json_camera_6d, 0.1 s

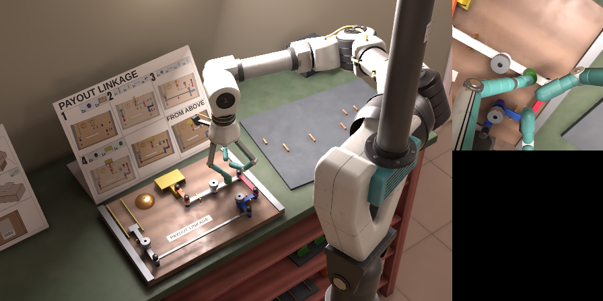R 1 67 1845, 4 72 70, 84 -40 37, 10, tips 0 2 199, 14 8 146, -13 8 146. Base. Camera 1395, -4 -72 -70
{"arm": {"position": [0.001, 0.067, 1.845], "rotation": [-0.543, -0.570, 0.617, 0.839, -0.400, 0.369], "gripper": 0.010, "thumb": [0.000, 0.002, 0.199], "index": [0.014, 0.008, 0.146], "middle": [-0.013, 0.008, 0.146]}, "base": [0.000, 0.000, 0.000]}

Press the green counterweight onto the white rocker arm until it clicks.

{"arm": {"position": [0.018, 0.047, 1.842], "rotation": [-0.542, -0.568, 0.619, 0.839, -0.401, 0.367], "gripper": 0.014, "thumb": [0.000, -0.009, 0.204], "index": [0.014, 0.008, 0.146], "middle": [-0.014, 0.008, 0.146]}, "base": [0.000, 0.000, 0.000]}
